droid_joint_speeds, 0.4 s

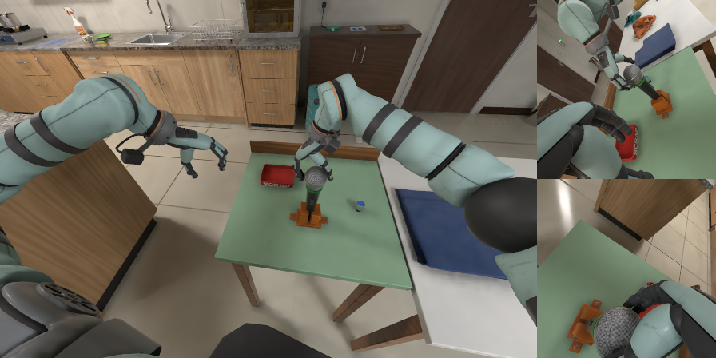R joints 93 13 -59 60 -131 105 127, 513 82 204, -4 -41 -91, 10 91 -41, 65, tips 13 0 105, 18 78 106, 3 78 105. L joints 10 87 16 128 123 -82 23, 384 304 273, 0 0 -100, -73 68 0, 48, tips 12 -9 104, 18 -69 105, 4 -70 105. Torso joints 239. Base. Camera 139 35 585, 62 30 -73, 39 -92 -5

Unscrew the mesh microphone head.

[-0.01, 0.01, 0.00, 0.04, -0.06, -0.01, 0.26, 0.53, 0.000, 0.024, 0.000, 0.001, -0.028, 0.000, 0.000, -0.034, 0.000, 0.00, 0.00, 0.00, 0.00, 0.00, 0.00, 0.00, 0.40, 0.000, 0.000, 0.000, 0.000, 0.000, 0.000, 0.000, 0.000, 0.000, 0.000, 0.000, 0.000, 0.000]
